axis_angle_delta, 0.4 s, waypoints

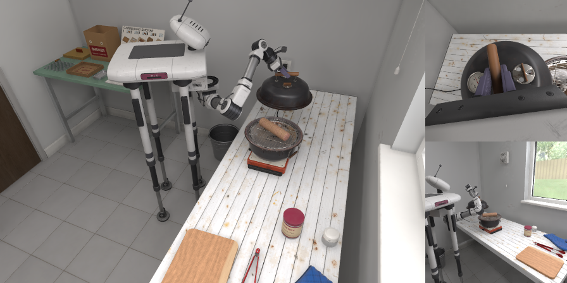R 676 -106 386, 71 -5 -70, -11 -99 -4, 21. Base. Camera 249 -1571 1118, 0 78 -62, 100 -4 -4

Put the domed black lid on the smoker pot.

position: -12.3 -10.4 -0.6; rotation: 0.03 -0.08 1.00 7.1; gripper: 0.0
base: 0.0 0.0 0.0
